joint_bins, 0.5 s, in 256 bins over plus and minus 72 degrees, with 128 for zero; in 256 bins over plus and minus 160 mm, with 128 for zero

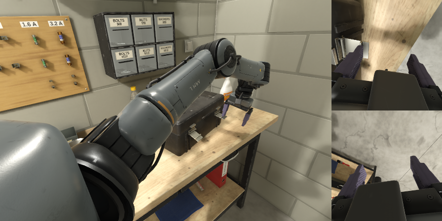R joints 164 -11 136 91 76 70 -146, 429 -345 424, 0 0 -100, 0 -100 0, 94. L joints -49 125 -18 48 -50 54 140, 324 822 100, -15 9 -98, 84 -51 -18, 94. Torso joints 390. Base. Camera 181 57 516, -23 87 -44, 97 23 -6

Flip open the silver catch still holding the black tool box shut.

128 128 128 128 128 128 128 255 119 131 129 127 128 127 131 255 128 128 128 128
